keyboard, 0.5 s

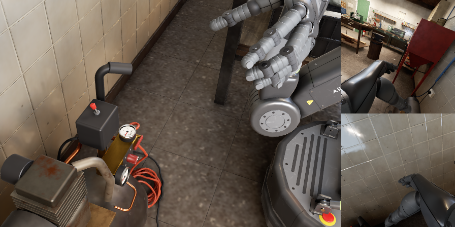R 173 335 958, -74 52 -44, -60 -19 78, 96, tips 15 -12 123, 21 106 124, 4 106 125, -13 107 122, -28 104 102. L 94 269 391, -84 46 -29, -23 17 96, 96, tips 15 12 123, 21 -106 124, 4 -106 125, -13 -107 122, -28 -104 102. Camera 1211, 4 72 70, 100 -5 0

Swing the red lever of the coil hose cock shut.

R> a1 f16 L> a3 f16 s1
